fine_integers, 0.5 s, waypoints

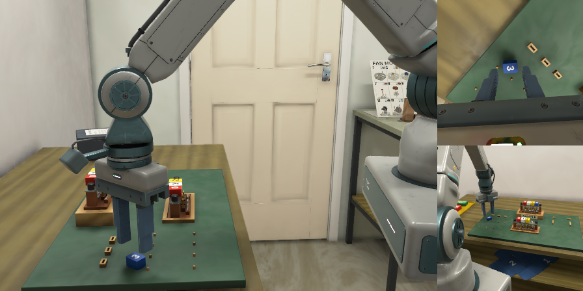R 563 222 59, 0 0 -100, 87 -49 0, 38. Base. Camera 347 778 354, 15 -96 -25, -99 -15 0
56308,22211,5932,27070,15927,-49,3836,0,0,0

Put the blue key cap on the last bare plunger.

56233,22131,3546,27063,15960,-22,3836,-5,0,1
